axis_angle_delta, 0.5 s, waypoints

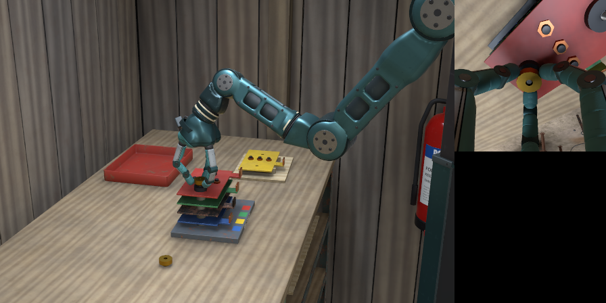R 389 -404 983, 0 1 -100, -91 41 1, 27, tips 0 -23 151, 18 11 151, -19 11 152. Base. Camera 1003 840 1555, -45 -82 -34, -87 49 0

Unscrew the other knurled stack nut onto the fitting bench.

position: 0.1 0.0 0.0; rotation: -0.02 -0.01 -1.00 16.8; gripper: 0.9; thumb: 0.0 1.0 -0.4; index: -1.4 -0.8 -0.7; middle: 1.5 -0.9 -0.7
base: 0.0 0.0 0.0
